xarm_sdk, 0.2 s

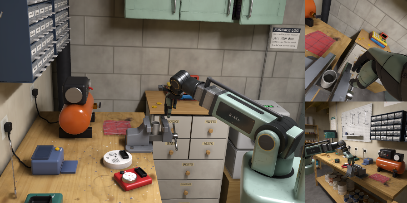R 507 -301 157, 6 1 -100, 32 -95 1, 23, tips 15 26 125, 24 62 126, 7 66 125, -10 40 66. Camera 228 1160 738, 23 -92 -33, -97 -26 5
arm.set_servo_cartesian([507.2, -301.3, 157.4, 179.4, -3.5, 18.5])
arm.set_gripper_position(201)
arm.move_thumb(15.3, 26.0, 124.7)
arm.move_index(23.7, 61.9, 126.0)
arm.move_middle(6.5, 65.6, 125.4)
arm.move_ring(-10.1, 40.2, 66.0)

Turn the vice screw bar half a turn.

arm.set_servo_cartesian([479.5, -325.7, 135.1, 178.7, -5.9, 17.1])
arm.set_gripper_position(114)
arm.move_thumb(15.3, 31.0, 124.7)
arm.move_index(23.7, 54.9, 126.0)
arm.move_middle(6.5, 60.6, 125.4)
arm.move_ring(-10.1, 40.2, 66.1)
